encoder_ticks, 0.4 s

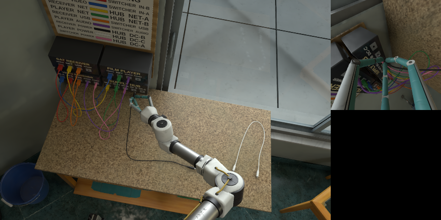R joints 73 45 -106 94 -7 -14 -26, 731 -42 186, 68 56 -48, -73 59 -35, 7, tips 0 -15 200, 7 1 199, -7 1 199. Torso joints 448. Base. Camera 83 -175 1419, 45 -2 -89, 12 -99 8
2875,2562,839,3116,1967,1893,1757,7,0,-15,200,7,1,199,-7,1,199,448,0,0,2048

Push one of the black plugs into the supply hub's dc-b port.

2882,2557,832,3108,1977,1896,1758,5,0,-15,200,-6,-1,194,6,0,194,448,0,0,2048
